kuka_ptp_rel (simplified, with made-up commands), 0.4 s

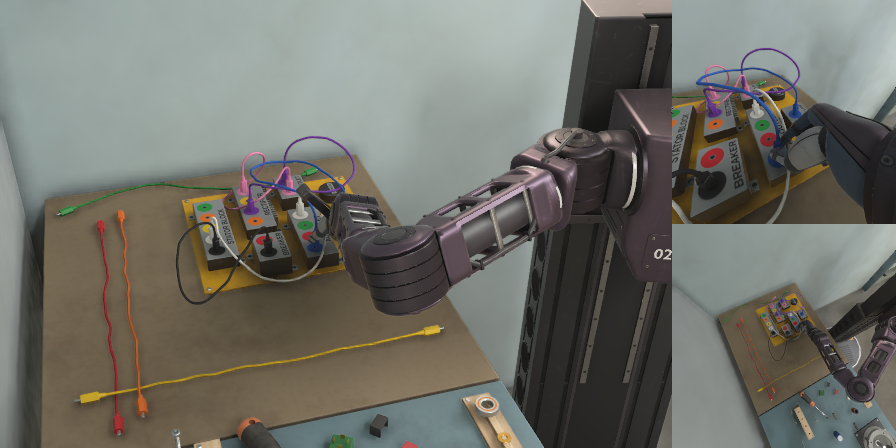R joints 90 45 113 128 -65 -22 40, -115 -506 50, -30 -55 -78, -87 49 -1, 0, tips 17 31 104, 13 49 105, 6 38 53, -9 36 47, -18 35 43. Torso joints 572. Base. Camera 1041 -476 829, -84 0 -55, 1 100 -1

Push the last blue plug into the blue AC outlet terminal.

PTP_REL {A1 1.41, A2 0.16, A3 -1.46, A4 -5.86, A5 -38.34, A6 -1.24, A7 43.70}
